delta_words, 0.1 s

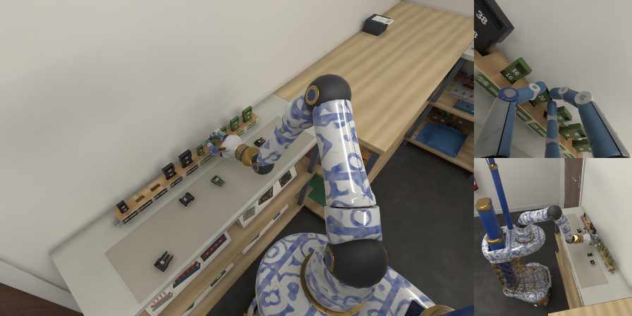R -107 709 692, -70 21 68, 55 -45 70, 19, tips 0 -22 147, 2 1 143, -25 12 148. Base. Camera 793, -2 77 64, 100 2 0

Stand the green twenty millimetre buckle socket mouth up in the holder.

R left 1 close 15t500504499i500500500m505494498
